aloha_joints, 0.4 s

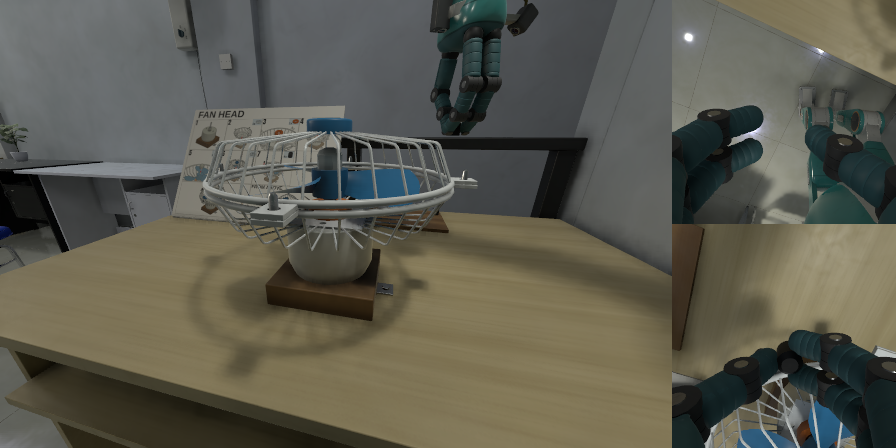R joints 130 72 -91 98 -71 88 50, 523 -215 215, 1 -1 -100, -100 -4 0, 4, tips 0 -11 145, 12 11 147, -12 10 146. L joints 121 94 -58 127 -57 104 -22, 351 254 294, 0 0 -100, 1 -100 0, 25, tips 0 22 145, 12 -21 146, -12 -21 146. Torso joints 387. Base. Camera 188 -11 196, 93 -11 -34, -12 -99 0
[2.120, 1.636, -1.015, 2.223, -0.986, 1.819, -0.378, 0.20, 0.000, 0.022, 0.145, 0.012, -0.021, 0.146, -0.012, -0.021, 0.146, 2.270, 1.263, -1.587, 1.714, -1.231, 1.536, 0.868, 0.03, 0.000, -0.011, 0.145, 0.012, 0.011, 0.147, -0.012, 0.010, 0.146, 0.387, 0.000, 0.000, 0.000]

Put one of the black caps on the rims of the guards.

[2.120, 1.636, -1.015, 2.223, -0.987, 1.819, -0.378, 0.20, 0.000, 0.021, 0.146, 0.012, -0.021, 0.146, -0.012, -0.021, 0.146, 2.360, 1.202, -1.531, 1.976, -1.153, 1.521, 0.920, 0.00, 0.000, -0.001, 0.141, 0.012, 0.003, 0.143, -0.012, 0.002, 0.143, 0.387, 0.000, 0.000, 0.000]
